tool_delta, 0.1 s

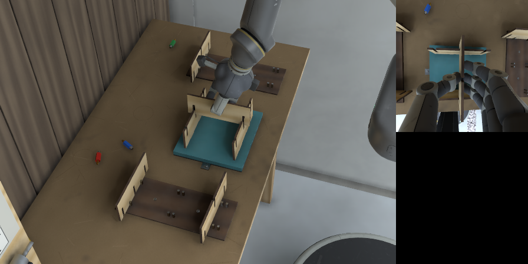R 21 1091 1079, -28 94 20, 36 -9 93, 0, tips 0 -13 175, 30 10 178, 0 10 177, -30 10 177. Base. Camera 2083, -3 74 67, 100 3 0

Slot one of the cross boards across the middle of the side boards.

R496498510500500500500t500524487i500487495m500488495r500488495 B500500500
